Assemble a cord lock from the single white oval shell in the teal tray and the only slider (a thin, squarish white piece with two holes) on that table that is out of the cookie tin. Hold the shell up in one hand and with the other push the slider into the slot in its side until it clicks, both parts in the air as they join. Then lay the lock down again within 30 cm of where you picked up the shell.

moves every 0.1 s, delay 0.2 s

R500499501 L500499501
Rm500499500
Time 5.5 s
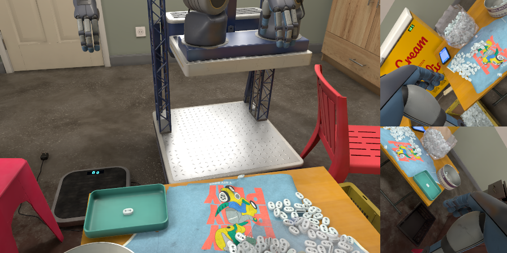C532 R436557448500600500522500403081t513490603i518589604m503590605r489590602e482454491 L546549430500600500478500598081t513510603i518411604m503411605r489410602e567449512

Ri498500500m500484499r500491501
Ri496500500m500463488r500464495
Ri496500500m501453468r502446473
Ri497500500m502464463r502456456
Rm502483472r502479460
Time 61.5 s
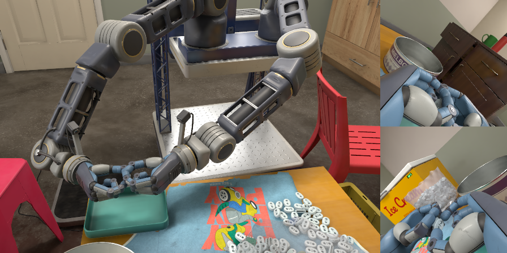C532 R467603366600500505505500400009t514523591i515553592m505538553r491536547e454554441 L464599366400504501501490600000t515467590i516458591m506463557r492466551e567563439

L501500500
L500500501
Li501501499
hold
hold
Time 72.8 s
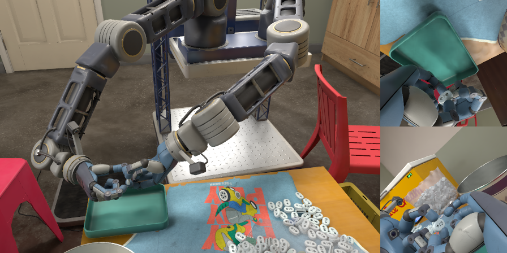C532 R467603366600500505505500400023t513515591i514564591m505537559r491534552e454554441 L464603366406502466509405470005t514474590i516450591m506462553r492464547e558556439

R494498501 L501499501499501499500
R487498501m500500501 L502499501497503497500
R482498501500501500500 L503499501495505496500
R477495503500503500500 L504500502493508493500
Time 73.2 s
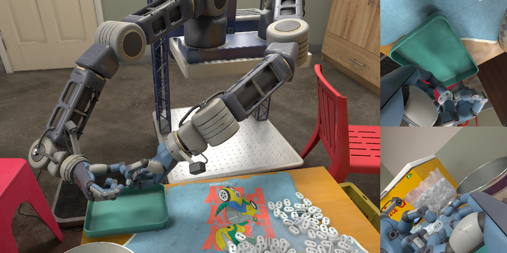C532 R464603366600500505505500400023t514515591i514564591m505537562r491534555e454557442 L464603367405503468507404471005t514474590i516450591m506462553r492464547e558556439

R472493504500505500500 L505501502490511490500
R470490506500506500500 L505501502489512490500
R470488508500508500500 L505501502489512490500
R470485510500510500500 L505501501489512489500
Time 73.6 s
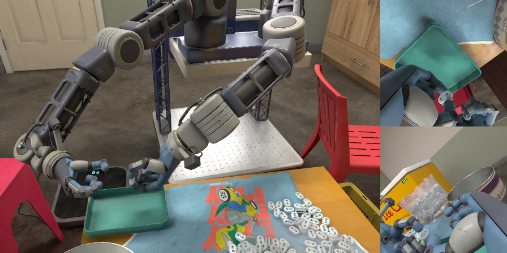C532 R452600367600500499499500400023t514515591i514564591m505537562r491534555e450560446 L466604368402512482491402484005t514474590i516450591m506462553r492464547e555554439

R472483511500511500500 L504501501489512489500
R474483512500511500500 L503502502489512490500
R477483513500512500500 L503502502489512490500
R481484512500511500500 L503502502489511490500
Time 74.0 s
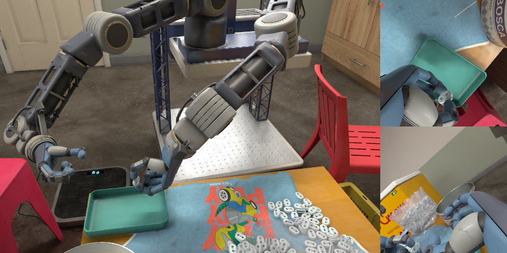C532 R439594371598500483483500401023t514515591i514564591m505537562r491534555e443548450 L468606368403526496474403504005t514474590i516450591m506462553r492464547e550551440

R487487509500508500500 L502502502489511489500
R493493505500504501500 L502502501489512489500t502492497r500499499
L501502501489512490500
R500498501500500500500 L501503502489512490500
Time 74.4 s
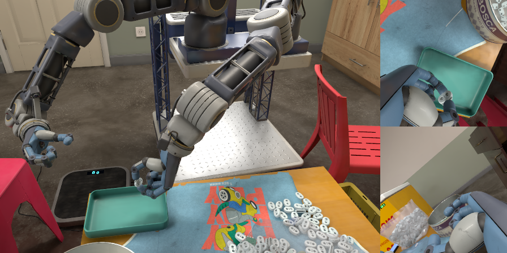C532 R433589374596500471471500404023t514515591i514564591m505537562r491534555e440538453 L469608369409542508461411525006t515474590i516450591m506462553r492464547e545550441

L501503502489512490500
L501503502489512489500
L501504501489512489500
L500504501489512490500
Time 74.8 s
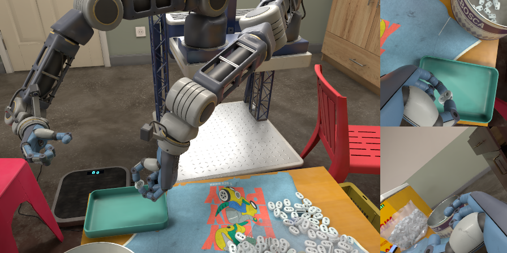C532 R433589374596500471471500404023t514515591i514564591m505537562r491534555e440537454 L469610370419557516455424546006t515474590i516450591m506462553r492463547e542548443

L500504502489511490500
L500504501489511490500
L500505501489512490500
L500505501489512490500
